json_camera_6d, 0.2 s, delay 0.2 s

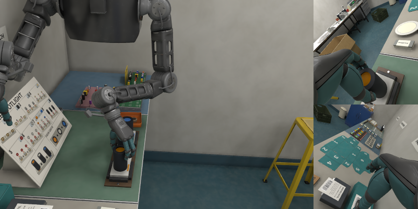R -431 80 769, -5 87 48, -3 48 -88, 96, tips 15 -12 123, 21 106 124, 4 106 125, -13 107 122. L -139 184 1096, -6 88 48, -79 -34 52, 60, tips 15 -8 125, 24 -84 126, 6 -84 126, -10 -40 66. Base. Camera 1626, 5 -87 -48
{"right": {"position": [-0.431, 0.080, 0.769], "rotation": [0.998, 0.058, -0.003, -0.031, 0.483, -0.875], "gripper": 0.096, "thumb": [0.015, -0.012, 0.123], "index": [0.021, 0.106, 0.124], "middle": [0.004, 0.106, 0.125], "ring": [-0.013, 0.107, 0.122]}, "left": {"position": [-0.139, 0.184, 1.096], "rotation": [-0.614, 0.345, -0.710, -0.787, -0.338, 0.516], "gripper": 0.060, "thumb": [0.015, -0.008, 0.125], "index": [0.024, -0.084, 0.126], "middle": [0.006, -0.084, 0.126], "ring": [-0.010, -0.040, 0.066]}, "base": [0.000, 0.000, 0.000]}

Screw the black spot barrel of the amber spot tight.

{"right": {"position": [-0.431, 0.080, 0.769], "rotation": [0.998, 0.057, -0.003, -0.031, 0.483, -0.875], "gripper": 0.096, "thumb": [0.015, -0.012, 0.123], "index": [0.021, 0.106, 0.124], "middle": [0.004, 0.106, 0.125], "ring": [-0.013, 0.107, 0.122]}, "left": {"position": [-0.142, 0.183, 1.097], "rotation": [-0.373, 0.431, -0.822, -0.927, -0.221, 0.304], "gripper": 0.037, "thumb": [0.015, -0.015, 0.125], "index": [0.024, -0.075, 0.126], "middle": [0.007, -0.074, 0.126], "ring": [-0.010, -0.040, 0.066]}, "base": [0.000, 0.000, 0.000]}
